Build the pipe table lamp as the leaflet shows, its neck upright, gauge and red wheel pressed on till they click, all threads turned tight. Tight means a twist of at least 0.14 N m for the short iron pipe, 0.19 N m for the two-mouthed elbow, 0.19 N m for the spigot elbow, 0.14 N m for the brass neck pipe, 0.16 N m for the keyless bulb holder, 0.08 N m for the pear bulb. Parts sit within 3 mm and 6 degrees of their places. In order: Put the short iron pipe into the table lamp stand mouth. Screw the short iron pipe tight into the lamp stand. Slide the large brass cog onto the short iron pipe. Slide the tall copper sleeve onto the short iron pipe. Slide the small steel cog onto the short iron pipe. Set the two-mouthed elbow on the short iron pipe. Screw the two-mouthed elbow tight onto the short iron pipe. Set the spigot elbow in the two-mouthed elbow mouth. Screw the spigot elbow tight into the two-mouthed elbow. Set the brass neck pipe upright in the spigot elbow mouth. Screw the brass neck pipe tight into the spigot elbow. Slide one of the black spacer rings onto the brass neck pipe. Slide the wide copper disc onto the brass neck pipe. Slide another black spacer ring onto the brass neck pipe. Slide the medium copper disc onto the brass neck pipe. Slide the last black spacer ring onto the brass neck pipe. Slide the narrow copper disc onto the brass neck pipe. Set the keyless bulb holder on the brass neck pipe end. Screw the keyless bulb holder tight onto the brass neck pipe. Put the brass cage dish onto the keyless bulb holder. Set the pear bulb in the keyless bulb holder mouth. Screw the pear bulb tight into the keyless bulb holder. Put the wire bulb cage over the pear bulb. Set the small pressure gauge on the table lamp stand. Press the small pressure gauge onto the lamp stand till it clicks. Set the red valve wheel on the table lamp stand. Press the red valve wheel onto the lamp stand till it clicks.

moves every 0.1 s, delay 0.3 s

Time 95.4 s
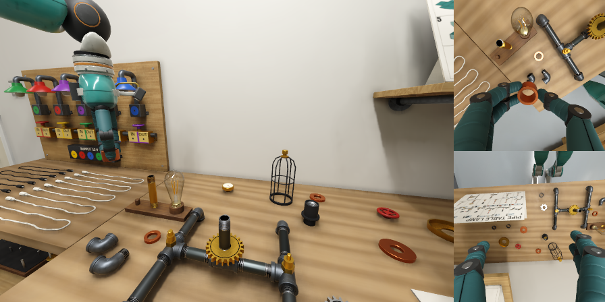C514 R574458301500600501403500526126t500425646i512574647m488574647e604431239 L439523339500600501555501417022t500520645i512481646m488480647e389454285 E514515

L542503482500485500500
L547504479500480500500
L549504477500478500500e526496515
L550503477499476500500e530495516
L550503477499474499500e533497516
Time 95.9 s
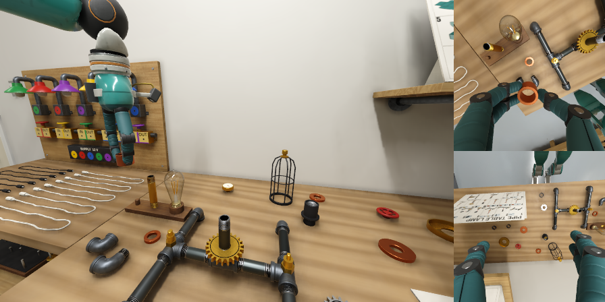C514 R574458301500600501403500526126t500425646i512574647m488574647e604431239 L452524333499600501567501426022t500520645i512481646m488480647e393454288 E514515

L550504477500474499500
L549503478500475500500
L546506479500477500500
L542510481500480500500
L532517485500484500500t500485494m500514495
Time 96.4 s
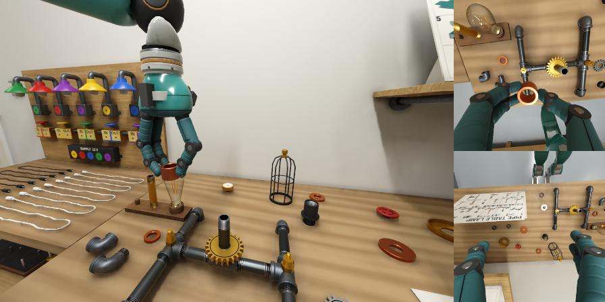C514 R574458301500600501403500526126t500425646i512574647m488574647e604430239 L479526321499600501593501463022t500520645i512481646m488480647e410452296 E514515

L522523490500488499500
L511524495500491499500
L504519499500494500500e507507502
L501511500
hold
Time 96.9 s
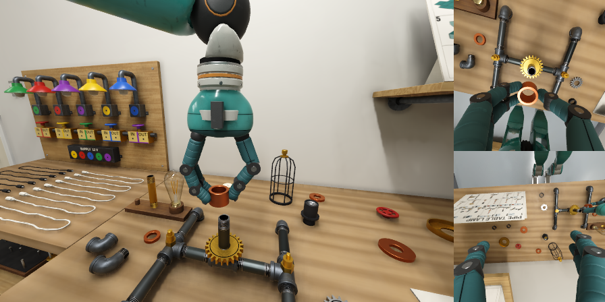C514 R574458301500600501403499526126t500425646i512574647m488574647e604430239 L499533312499600500600501495022t500520645i512481646m488480646e428455302 E514515

hold
hold
L499503507
L499506513500500499500
L499507515
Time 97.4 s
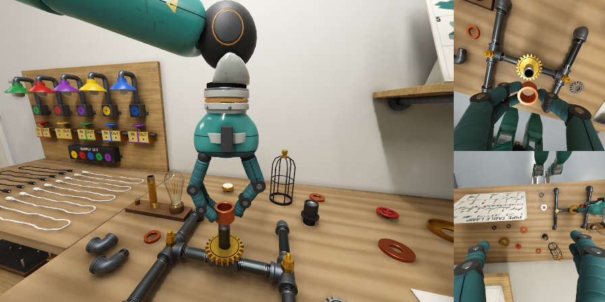C514 R574458301500600501403499526126t500425646i512574647m488574647e604431239 L500539311499600500600501501022t500520645i512481646m488480646e430458302 E514515

L499505514
L499503509
hold
hold
hold
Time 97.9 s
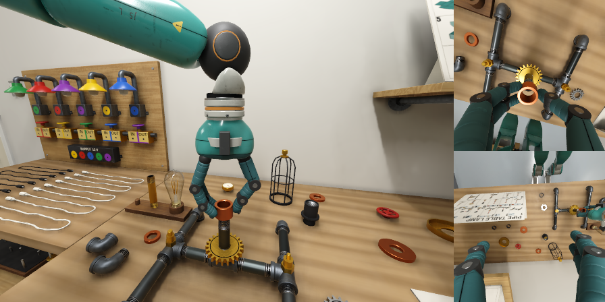C514 R574458301500600501403499526126t500425646i512574647m488574647e604431239 L499541318500600500600500501022t500520645i512481646m488480646e430460303 E514515

L501501499
L501503499
L501505499500500501500
L500504500
L500502500
hold
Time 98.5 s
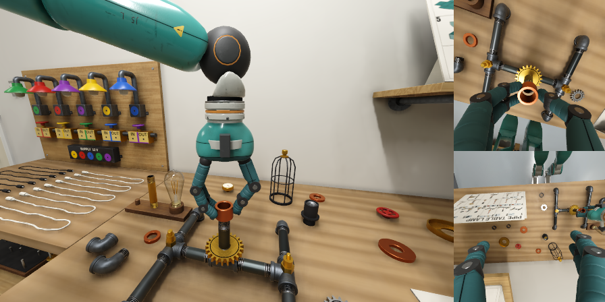C514 R574458301500600501403499526126t500425646i512574647m488574647e604431239 L500542318500600500600500501022t500520645i512481646m488480646e430461303 E514515

hold
L500511500
L500523500
L500528500
L500525500
L500518500
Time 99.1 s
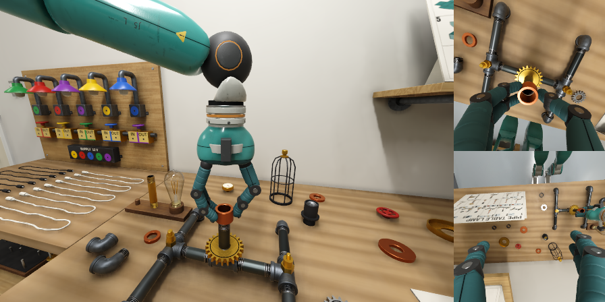C514 R574458301500600501403499526126t500425646i512574647m488574647e604431239 L500545318499600500600501501022t500520645i512481646m488480646e431462303 E514515

L500512500t500488496i500509497m500511496
L501505500t500496499i500503499m500504499
Lt500501500i500499500m500499500
L500500500t500502500i500498500m500498500
Lt500503500i500497500m500497500
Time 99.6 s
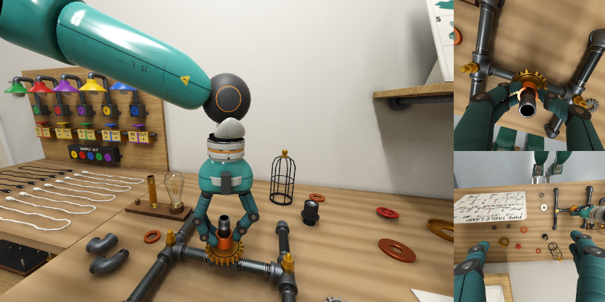C514 R574458301500600501403499526126t500425646i512574647m488574647e604430239 L500557318499600500600501501023t500520645i512481646m488480646e433469304 E514515

Lt500504500i500496500m500496500
Lt500505500i500495500m500495500
Lt500504500
Lt500503500i500497500
hold
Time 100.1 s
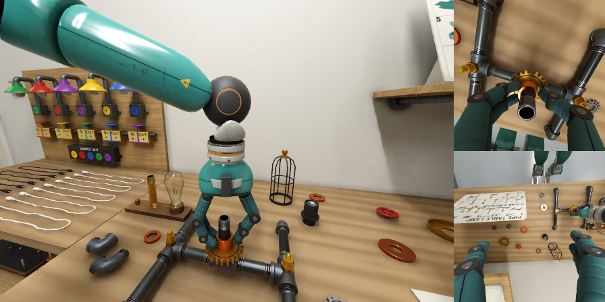C514 R574458301500600501403499526126t500425646i512574647m488574647e604431239 L500557318499600500600501501030t500524645i512477646m488476647e433469304 E514515

hold
hold
L500487500
L500474500
L500461500500498500500e495475497
L501456499500496500500t500504500i500496500m500496500e496472496
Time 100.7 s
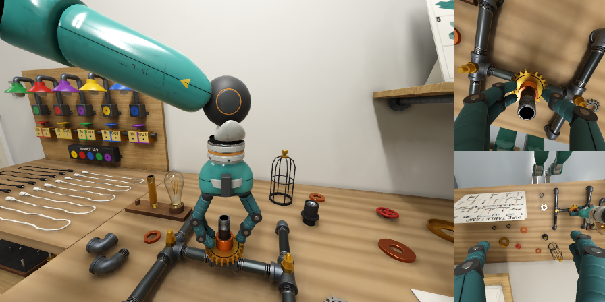C514 R574458301500600501403499526126t500425646i512574647m488574647e604431239 L500557317499600500600501501039t500528646i512473647m488473647e433469304 E514515

L506459497500492500500t500513500i500488500m500488500
L512471494500486500500t500513500i500487500m500487500
L522489491500481500500
L531504488500476500500
L540518484499468500500
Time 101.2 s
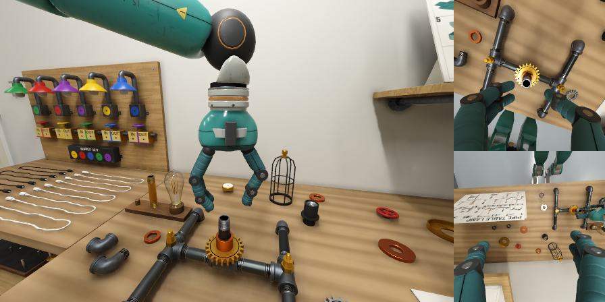C514 R574458301500600501403499526126t500425646i512574647m488574647e604431239 L502535316499600501599501514058t500538646i512464647m488464647e432456302 E514515

L546524481500460500500
L549527480500455499500
L549528480500453499500
L547528481500455500500
L544529482500459500500
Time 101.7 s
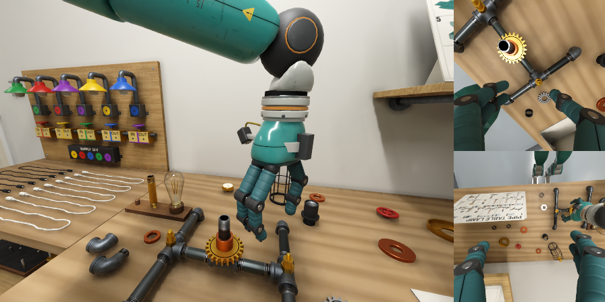C514 R574458301500600501403500526126t500425646i512574647m488574647e604431239 L521542308499600500577501564066t500542646i512459647m488459647e449460302 E514515

L533532486500466499500
L521535491500474499500
L511531496501482499500
L504523498501489499500
L501512500500494500500
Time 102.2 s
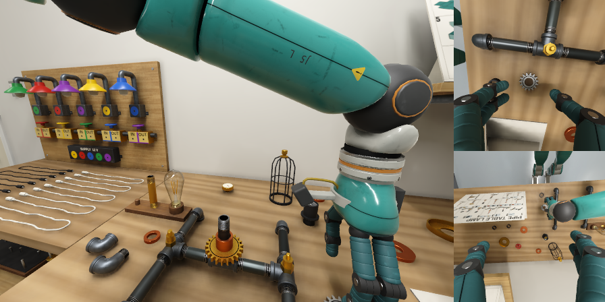C514 R574458301500600501403500526126t500425646i512574647m488574647e604431239 L543559299499600499514501599066t500542646i512459647m488459647e473471296 E514515

L500504500
hold
hold
L497507502501501499500
L495513503
L496514502
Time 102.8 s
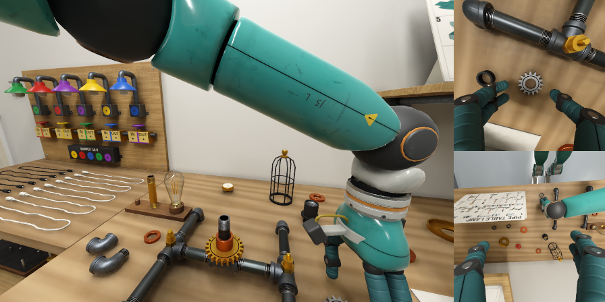C514 R574458301500600501403499526126t500425646i512574647m488574647e604431239 L545567299499600500498500600066t500542646i512459647m488459647e478478293 E514515

L499512501
L501510500
L500508500
L500505500
hold
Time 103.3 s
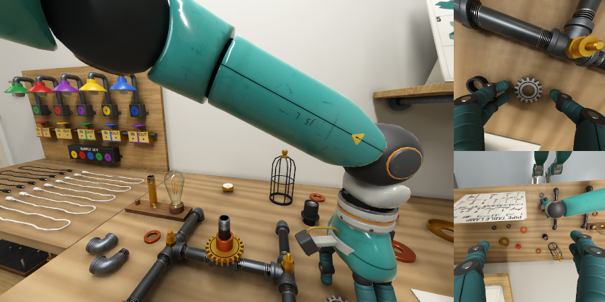C514 R574458301500600501403499526126t500425646i512574647m488574647e604431239 L544573299500600500499500600066t500542646i512459647m488459647e477481293 E514515

hold
hold
L499499500
L499497500t500496500i500504500m500504500
L500496501t500495500i500505500m500505500
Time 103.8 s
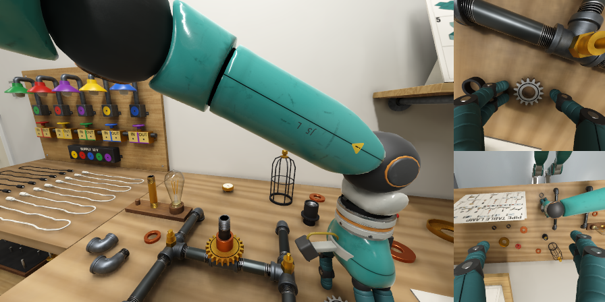C514 R574458301500600501403499526126t500425646i512574647m488574647e604431239 L544574299500600500499500600066t500542646i512459646m488459646e477483293 E514515

Lt500495500i500505500m500505500
Lt500495500i500505500m500505500
Lt500495500i500505500m500505500
Lt500495500i500505500m500505500
Lt500495500i500505500m500505500
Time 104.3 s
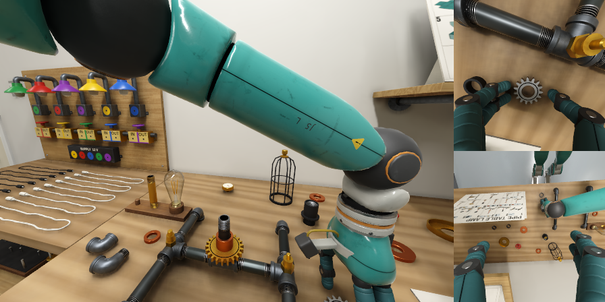C514 R574458301500600501403499526126t500425646i512574647m488574647e604430239 L544573300500600500499500600058t500538646i512463646m488463647e477482293 E514515

Lt500495500i500505500m500505500
Lt500495500i500505500m500505500
Lt500495500i500505500m500505500
Lt500495500i500505500m500505500
Lt500500499i500505500m500502500
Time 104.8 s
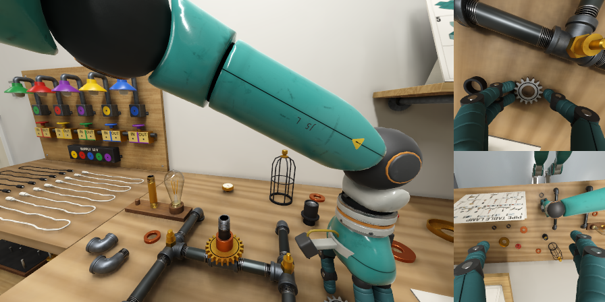C514 R574458301500600501403499526126t500425646i512574647m488574647e604431239 L544573300500600500499500600043t500531646i512470647m488470647e477482293 E514515

Lt500496499i500502500m500502500
Lt500494498i500503499m500504499
Lt500493499i500503499m500505499
Lt500493499i500505499m500505499
Lt500494499i500505499m500506499
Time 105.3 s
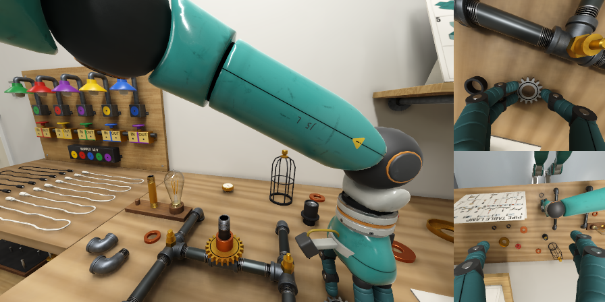C514 R574458301500600501403499526126t500425646i512574647m488574647e604431239 L544573299500600500499500600034t500526645i512475647m488474647e477482293 E514515

Lt500494499i500505499m500506499
Lt500493498i500506498m500507498
Li500507498
Lt500492497m500508498
hold
Lt500490497i500509498m500509498
hold
L500496501t500488496i500510497m500511497
L499489501500501500500
L499478501500505500500t500486495i500511497m500512497e497481503
L497469501500510500500
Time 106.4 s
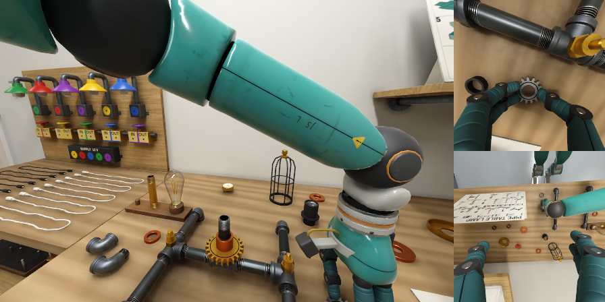C514 R574458301500600501403499526126t500425646i512574647m488574647e604431239 L544573299500600500499500600027t500521645i512477646m488477647e477481293 E514515

L489463502500517500500
L480461504500524500500
L469463508500530500500
L462467510499534500500
L457469511500537500500
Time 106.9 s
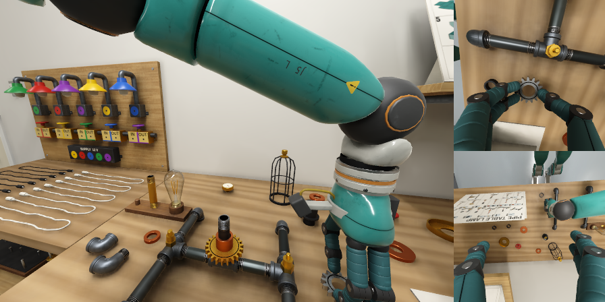C514 R574458301500600501403499526126t500425646i512574647m488574647e604431239 L541558300500600501519499598027t500521645i512477646m488477647e473471296 E514515

L456469510500538500500
L457469510500537500500
L459471510500535500500
L464477509500529501500
L470484508500523501500
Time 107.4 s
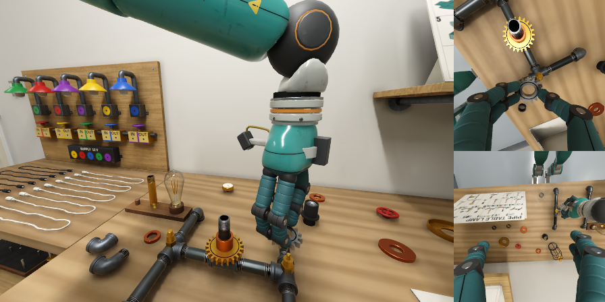C514 R574458301500600501403499526126t500425646i512574647m488574647e604431239 L519540306501600500575499566027t500521645i512477646m488477647e450459302 E514515

L478498506500517501500
L484511504500513500500
L491518502499509500500
L497517501500507500500
L499511501
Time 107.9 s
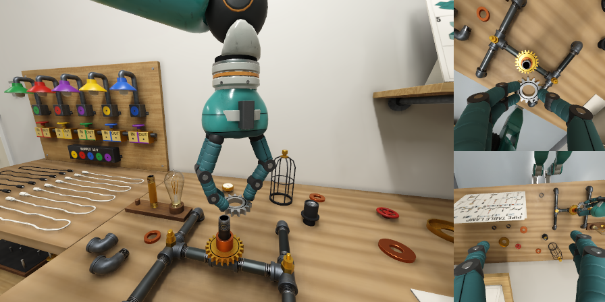C514 R574458301500600501403499526126t500425646i512574647m488574647e604431239 L503533310501600500596499526027t500521645i512478646m488477647e431454302 E514515

L500503500500501500500
hold
hold
L498504507
L496507515500500501500
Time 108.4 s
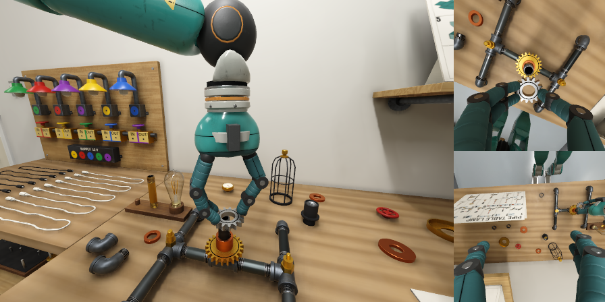C514 R574458301500600501403499526126t500425646i512574647m488574647e604431239 L501538310501600500598499518027t500521645i512478646m488477647e429458302 E514515

L496508517
L497506515
L498503509
L499501503
hold
hold
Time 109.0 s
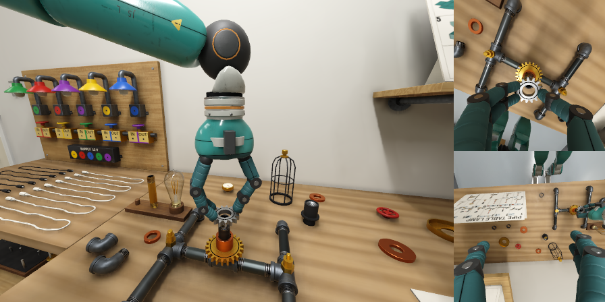C514 R574458301500600501403499526126t500425646i512574647m488574647e604431239 L499541317500600499598500518027t500521645i512478646m488477647e430460303 E514515

L500502500
L500504500501501500500
L500504500
L500504500500500500500
hold
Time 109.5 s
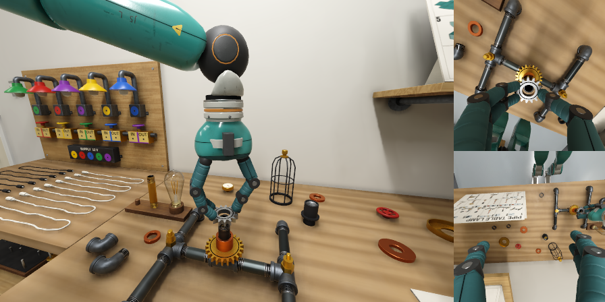C514 R574458301500600501403499526126t500425646i512574647m488574647e604431239 L499542318500600500598500518027t500521645i512478646m488477647e429461303 E514515

hold
hold
L500507500e501500500
L500514500
L500516500
L500513500
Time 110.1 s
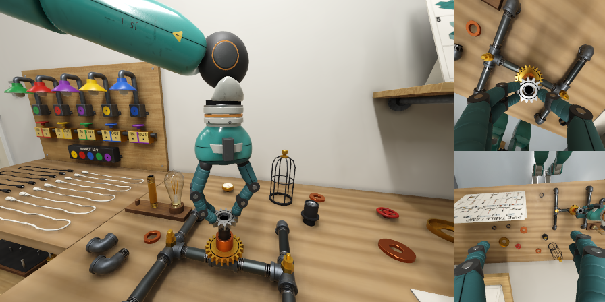C514 R574458301500600501403499526126t500425646i512574647m488574647e604431239 L499544318500600500599500517027t500521645i512478646m488477647e430462303 E514515

L500510500
L500507500t500487495m500511496
L500504500t500492497i500506498m500507497
Lt500502500i500499500m500499499
Lt500509501i500493500m500494500
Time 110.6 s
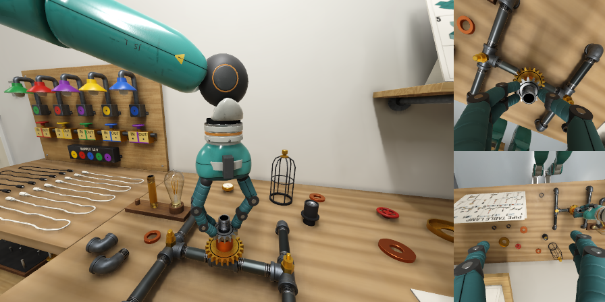C514 R574458301500600501403499526126t500425646i512574647m488574647e604431239 L499551318500600500599500517027t500521645i512478646m488477647e431465303 E514515

Lt500510500i500492500m500492500
Lt500510500
Lt500505500m500497500
Lt500501500
Lt500499500
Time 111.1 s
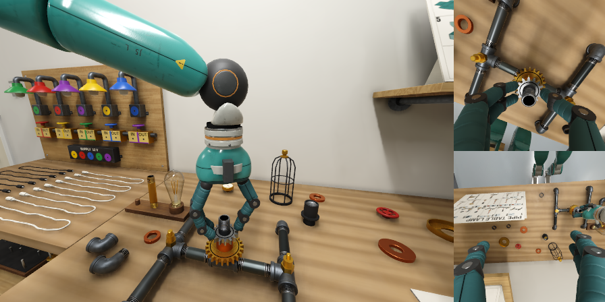C514 R574458301500600501403499526126t500425646i512574647m488574647e604431239 L499552318500600500599500517038t500528645i512473646m488473646e431465304 E514515

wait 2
L500489500
L499477500
L498466500500496500500
L495463500501491500500
L486469502501487501500t500496500i500503500m500503500
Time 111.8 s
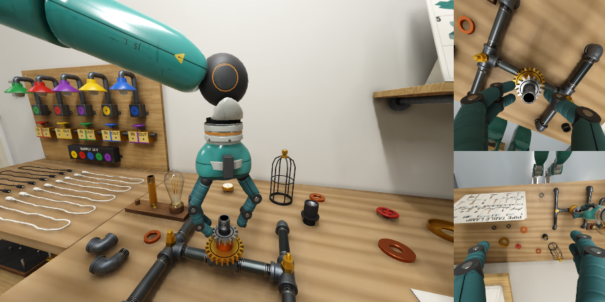C514 R574458301500600501403499526126t500425646i512574647m488574647e604431239 L499548318500600500598500517045t500532645i512470646m488470646e431464303 E514515

L476481504501483501500t500500501i500500501m500500501
L464496507502476501500t500494499i500505499m500505499
L454508509503469501500t500501500i500499500m500499500e466494490
L449514509504463501500i500499500
L447515510505460500500
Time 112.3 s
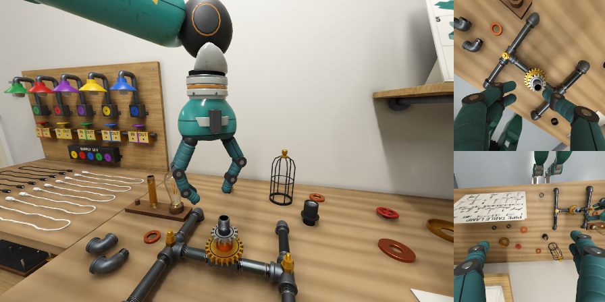C514 R574458301500600501403499526126t500425646i512574647m488574647e604431239 L491534319499600502592500540042t500530646i512471647m488471647e423455301 E514515

L446517510506457500500
L447516510506456499500
L447516510507457498500
L448516509507459498500e470502482
L448518509507461497500e473503482
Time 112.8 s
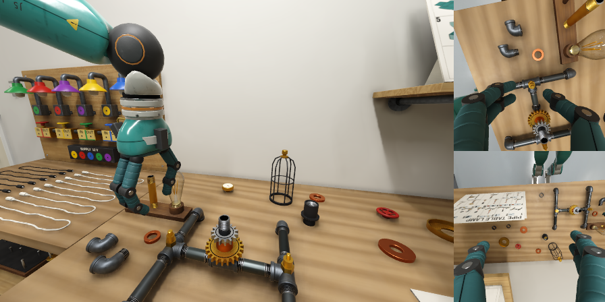C514 R574458301500600501403499526126t500425646i512574647m488574647e604431239 L463541324495599509542494591043t500531645i512471647m488471646e404454294 E514515

L452521509506464497500
L464526507505471497500
L476529504504478498500
L488526502503486499500
L495521501503491499500
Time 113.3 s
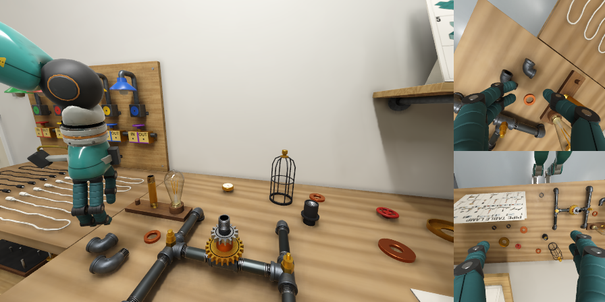C514 R574458301500600501403499526126t500425646i512574647m488574647e604431239 L436551330491598516471482594043t500531645i512471647m488471646e388457285 E514515

L499511500
L500504500
L501500500500500500500
hold
L500501500
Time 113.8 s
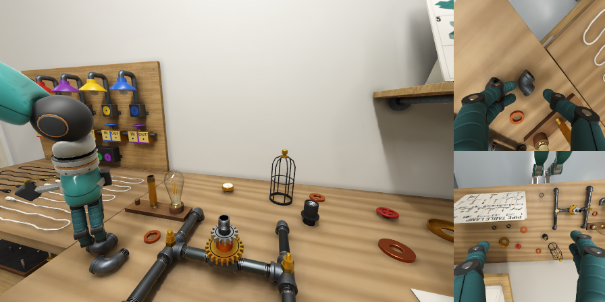C514 R574458301500600501403499526126t500425646i512574647m488574647e604431239 L431562330489598519453478585043t500531645i512471647m488471646e386463285 E514515

L499507501500499500500
L498514501500498500500
L499519500
L500520500
L500516500e507506506
L500511500e505503504
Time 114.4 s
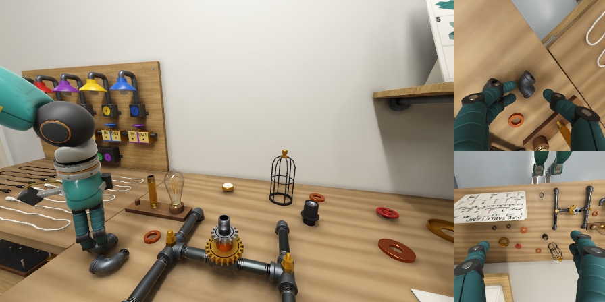C514 R574458301500600501403499526126t500425646i512574647m488574647e604431239 L431565331489598519451478585043t500531645i512471647m488471646e387465286 E514515

L500505500
L500502500
hold
hold
L500500500
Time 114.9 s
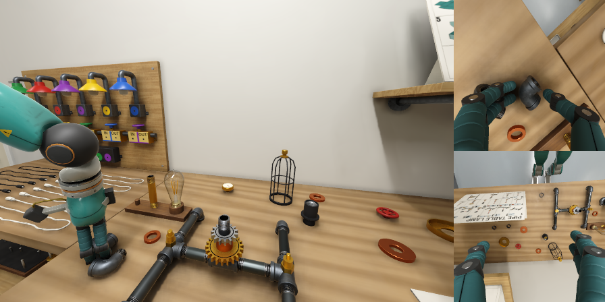C514 R574458301500600501403499526126t500425646i512574647m488574647e604431239 L431573331489598518451479585043t500531645i512471647m488471646e389468288 E514515

Lt500496500i500504500m500504500
L500501500500501500500i500505500m500505500
Lt500495500i500505500
L500500500t500496500i500505500m500505500
Lt500496500i500505500m500505500
Lt500496500i500505500m500505500
Lt500496500i500505500m500505500
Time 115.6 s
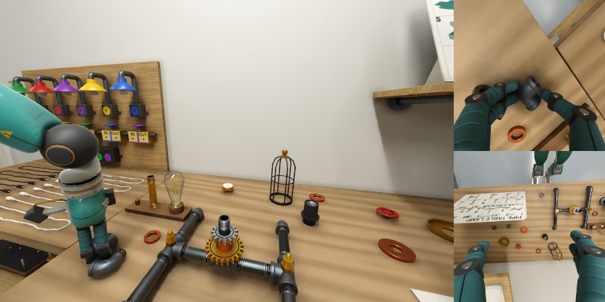C514 R574458301500600501403499526126t500425646i512574647m488574647e604431239 L431573331489598519452478585034t500526645i512475647m488475646e389468288 E514515

Lt500501500i500502500m500499500
Lt500491497i500507498m500507498
Lt500480492i500514495m500514495
Lt500473488i500520492m500520492
hold
Li500521491m500521492
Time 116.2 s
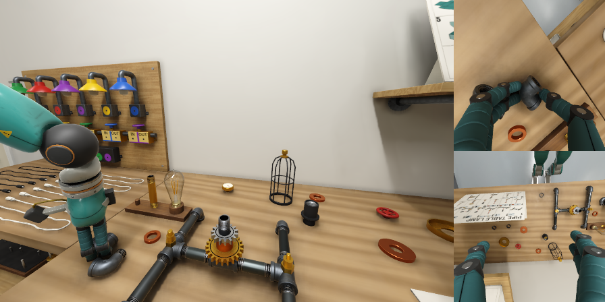C514 R574458301500600501403499526126t500425646i512574647m488574647e604431239 L431573331489598519452478585027t500523645i512480647m488479647e389468288 E514515

hold
Lt500477490
hold
hold
R494509503500495501500t500508500i500492500m500492500e500501501 L500494500
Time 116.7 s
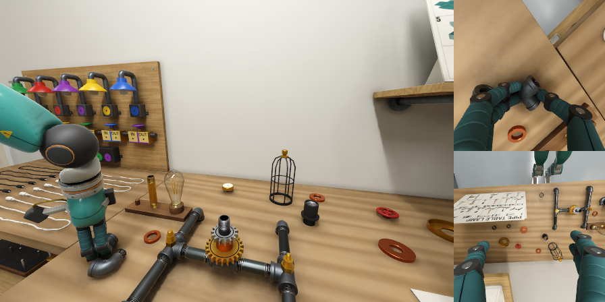C514 R574458301500600501403499526126t500425646i512574647m488574647e604431239 L431573331489598519452478585022t500520644i512481646m488480646e389468288 E514515

R487520506499490502500t500512500i500488500m500488500e499502502 L500487500500499499500
R481531509499482504500t500511500i500489500m500489500e499509508 L501478501502496494500
R476538512499475507500t500508499i500490499m500490499e500517513 L502473503504492487500
R473543513500468509500t500507500i500489500m500489500 L507471508506489480500
R472546514501464510500t500506500i500489500m500489500 L513473513506486475500
R471545515503460511500t500506500i500488500m500488500 L518476518506485472500
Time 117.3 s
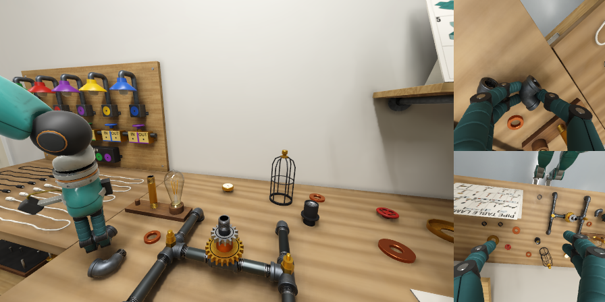C514 R568468304495600499400495506107t500437646i512561647m488561647e604432241 L431566331495598520447480582022t500520644i512481646m488480646e387465285 E514515

R471546515505458512500t500507500i500489500m500489500 L521483520506485471500
R471546515507457513500t500508500i500489500m500489500 L523487520505484470500
R472546514508457514500t500508500i500488500m500488500 L524489518503484470500
R472546514509458514500t500509500i500488500m500488500 L525489512502485469500
R471546514511460514500t500509500i500495500m500495500 L526488505501486468500
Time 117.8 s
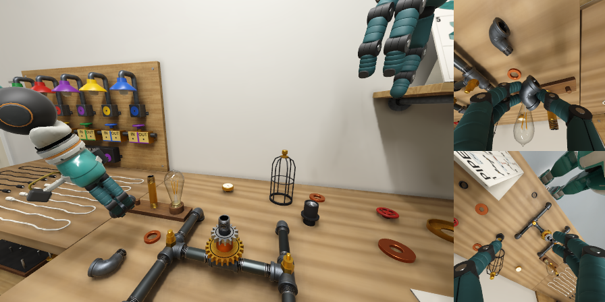C514 R552493311478597494424479438080t500447646i512544647m488544647e603448251 L441554340534588534423505564022t500520644i512481646m488481646e377462276 E514515

R471545514512463514500t500509500i500495500m500495500 L525486497499486467500
R472545514512466513500t500511500 L525486490497486467500e491518491
R473543513512470512500t500505499i500494499m500494499 L524485485495485465500
R475538512510476510500t500520495i500483496m500483496 L523485481494484464500
R481529509508484507500t500504499i500498499m500498499 L524483477492483461500
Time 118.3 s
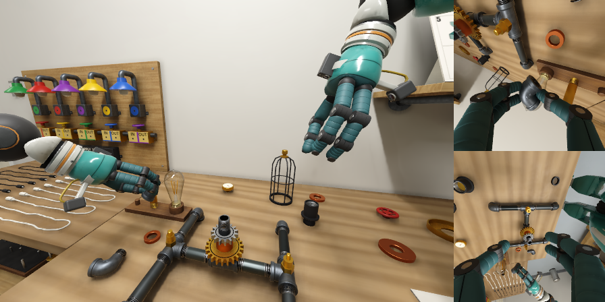C514 R536518319460591488492484402055t500460646i512533647m488533647e597468260 L456546343566557549425552541022t500520644i512481646m488481646e374468273 E514515

R488520506505491504500t500499501i500505501m500505501 L524483475489482460500
R494510503503496502500t500494502 L525483472487481458500e505532503
L528483471485480456500e512541508
R500500500500500500500 L534484469482480454500e521556510
L538486470480480455500e533570510
